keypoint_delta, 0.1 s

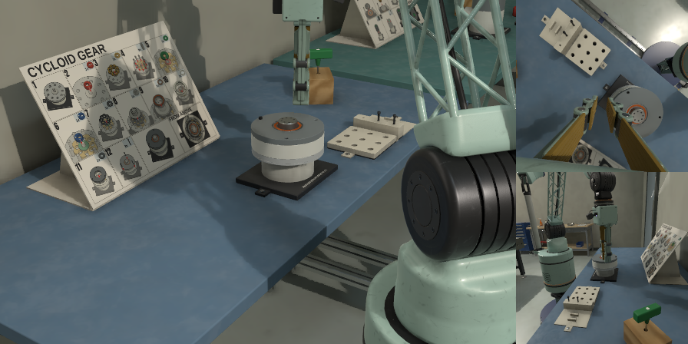R 85 499 1419, -1 100 -1, -7 -1 -100, 24. Base. Camera 653, -1 44 90, 100 2 0

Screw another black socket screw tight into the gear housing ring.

R528507519489500501515500503 B500500500
